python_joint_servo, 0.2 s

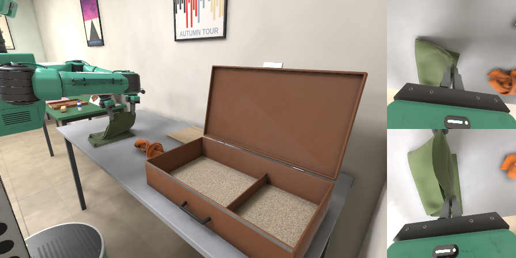R joints 85 2 -97 92 -103 83 91, 520 123 955, 13 -1 -99, 0 -100 1, 5. L joints 91 22 -104 74 -80 82 50, 666 118 956, -14 0 -99, 0 -100 0, 6. Torso joints 687. Base. Camera -11 -1155 1345, 66 66 -35, 71 -71 -1
right.servo_j([1.487, 0.033, -1.697, 1.598, -1.798, 1.453, 1.591])
right.gripper.move(0.005)
left.servo_j([1.586, 0.392, -1.818, 1.295, -1.390, 1.430, 0.872])
left.gripper.move(0.006)
torso.move(0.687)
base.move(0.000, 0.000, 0.000)

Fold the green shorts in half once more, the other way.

right.servo_j([1.482, 0.049, -1.694, 1.613, -1.806, 1.437, 1.593])
right.gripper.move(0.002)
left.servo_j([1.589, 0.378, -1.826, 1.288, -1.397, 1.439, 0.881])
left.gripper.move(0.004)
